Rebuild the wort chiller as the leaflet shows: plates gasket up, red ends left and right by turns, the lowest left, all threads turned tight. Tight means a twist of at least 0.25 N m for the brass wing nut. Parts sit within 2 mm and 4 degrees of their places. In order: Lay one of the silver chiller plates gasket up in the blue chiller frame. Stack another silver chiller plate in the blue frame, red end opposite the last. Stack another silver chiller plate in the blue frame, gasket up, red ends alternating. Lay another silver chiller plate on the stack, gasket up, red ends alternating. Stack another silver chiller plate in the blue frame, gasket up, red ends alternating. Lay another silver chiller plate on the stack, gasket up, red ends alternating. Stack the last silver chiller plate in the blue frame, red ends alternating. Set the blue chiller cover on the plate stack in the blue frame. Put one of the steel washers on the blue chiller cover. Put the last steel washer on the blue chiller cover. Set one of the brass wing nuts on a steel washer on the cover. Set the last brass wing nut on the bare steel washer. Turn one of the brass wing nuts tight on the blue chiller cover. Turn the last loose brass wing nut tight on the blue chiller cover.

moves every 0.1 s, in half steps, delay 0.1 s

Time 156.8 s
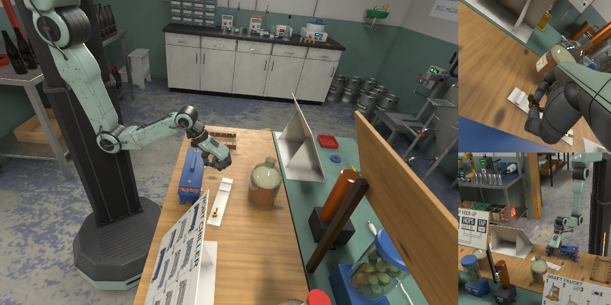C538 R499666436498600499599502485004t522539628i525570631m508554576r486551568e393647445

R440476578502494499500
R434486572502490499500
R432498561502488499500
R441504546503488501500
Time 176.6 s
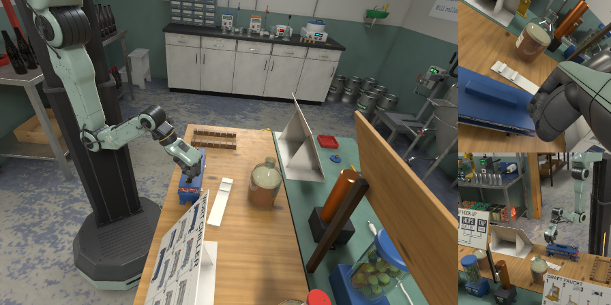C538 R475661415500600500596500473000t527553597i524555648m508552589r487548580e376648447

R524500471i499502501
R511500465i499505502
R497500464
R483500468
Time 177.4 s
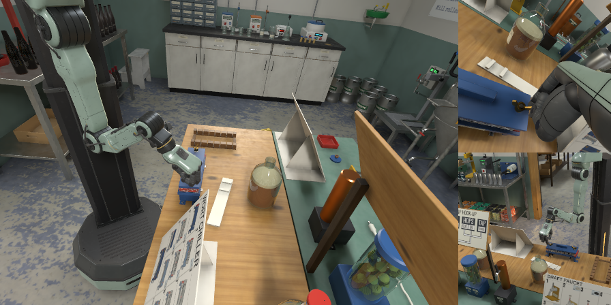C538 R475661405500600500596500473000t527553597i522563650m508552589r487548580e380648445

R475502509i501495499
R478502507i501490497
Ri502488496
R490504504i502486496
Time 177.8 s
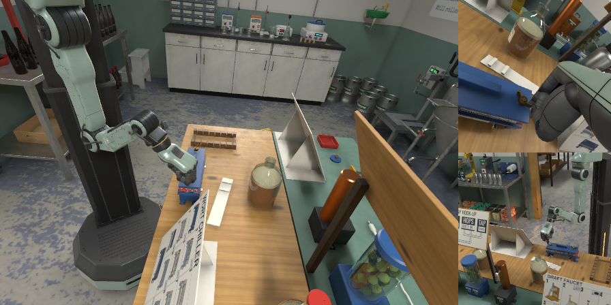C538 R471661406501600500596499473000t527553597i522567652m508552589r487548580e377648447

hold
Ri502487496
hold
R492502503
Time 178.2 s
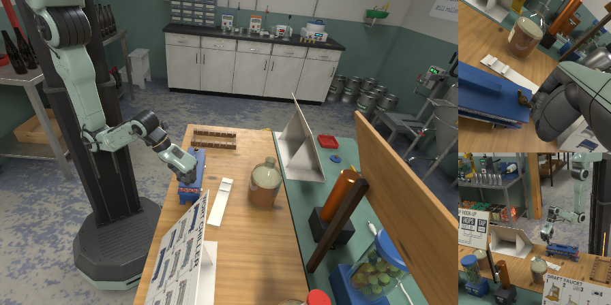C538 R471661406501600500596499473000t527553597i522565651m508552589r487548580e376648447

R500502500i502486495
R508496497i503485495
R514486496i502485495
R515474505
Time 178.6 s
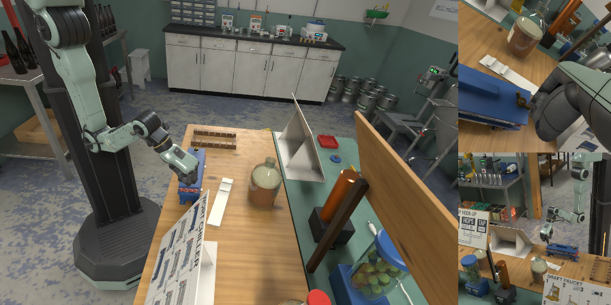C538 R473661405500600500596500473000t527553597i523559649m508552589r487548580e378648446

R511462521i502488495
R506458548i502491496
R505462572501500502500i500502501
R504472589
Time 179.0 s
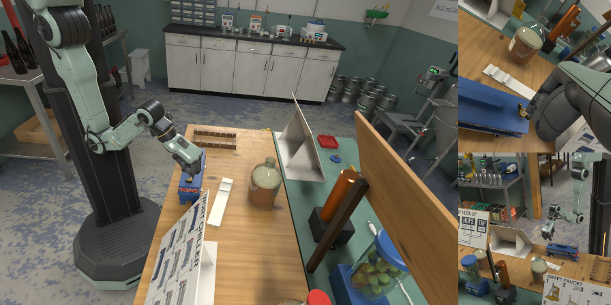C538 R475653412500600500596500473000t527552597i525549646m508552589r487548580e383648444

R505484598i499505502
R505496603503498501500i499504501
R505506603
R508512599
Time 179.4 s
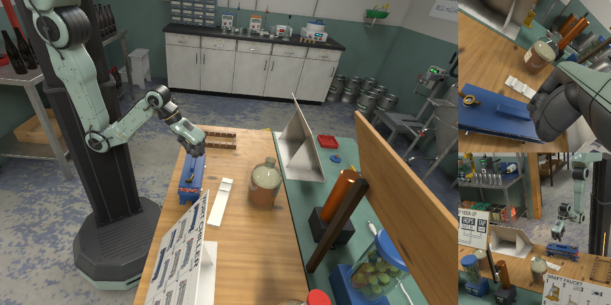C538 R476650437499600500596501473000t527552597i524556648m508552589r487548580e381648447

R510518595502500499500
R511518578
R508514554500500500500
R505506530
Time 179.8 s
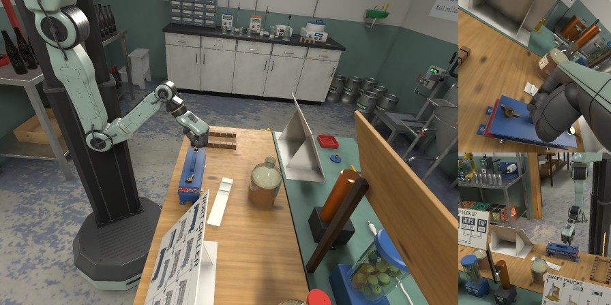C538 R478654453499600500596501473000t527552597i524556648m508552589r487548580e380648448

R503502512502500499500
hold
hold
R499510498
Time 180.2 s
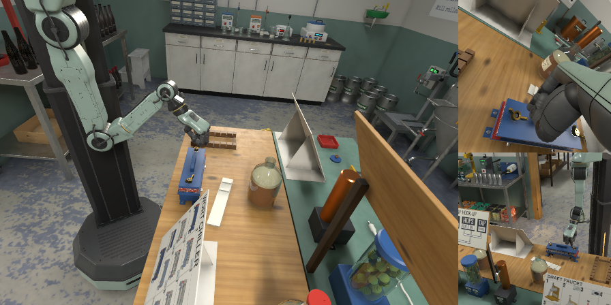C538 R479654456500600500596500473000t527552597i524556648m508552589r487548580e381648448

R499518498
R500522500
R500522500
R498520501
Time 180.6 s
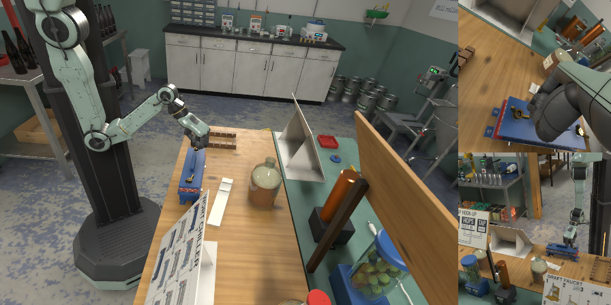C538 R479659456500600500596500473000t527552597i524556648m508552589r487548580e378648448

R497512499
R485506495
R471502492
R465500501
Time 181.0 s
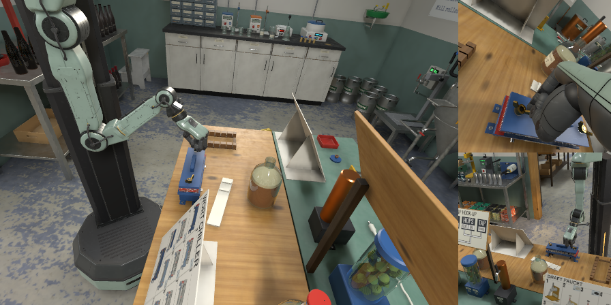C538 R477661455500600500596500473000t527552597i523557649m508552589r487548580e375648447

R465500512i499502501
R474500526
R485500533
R499502536i500499500
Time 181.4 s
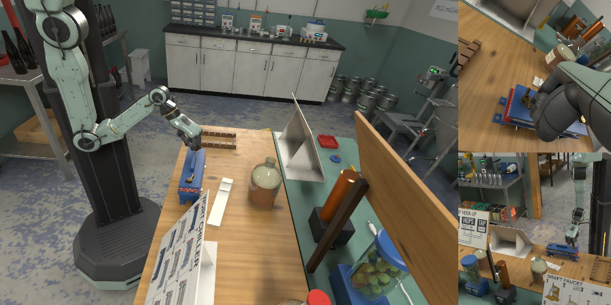C538 R470660459500600500596500473000t527553597i523560650m508552589r487548580e369648446

R512502535i500498499
R524500527i500498499
R534500517i500498499
R539500502i500502501
